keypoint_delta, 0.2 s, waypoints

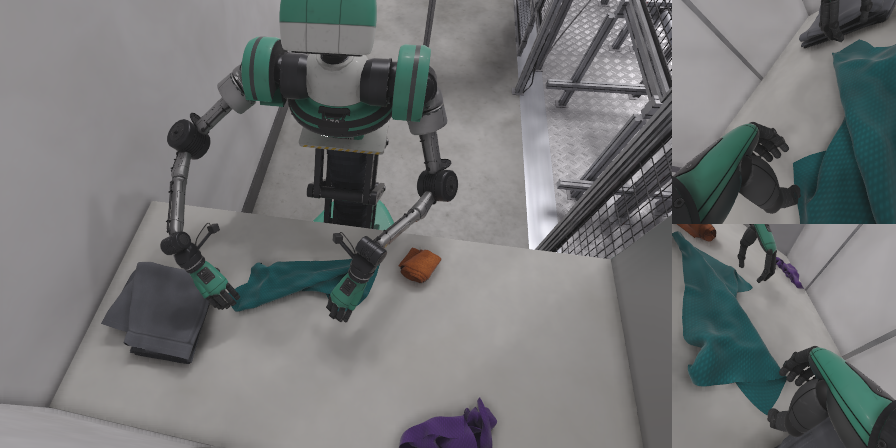R -408 1056 380, 4 100 -3, 70 -5 -72, 49, tips 14 14 124, 22 79 125, 4 78 125, -13 79 122, -27 81 109. L -62 1057 337, -1 100 -2, 68 2 74, 50, tips 14 -14 124, 22 -80 126, 3 -78 126, -13 -79 122, -28 -81 109. Base. Camera 1950, -7 87 49, 100 8 0

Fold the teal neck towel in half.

R502500500508500504487502498t500500500i499499500m500500500r500500500l500500500 L500500501504500492497501512t501499501i499501500m501499500r500500500l500501499
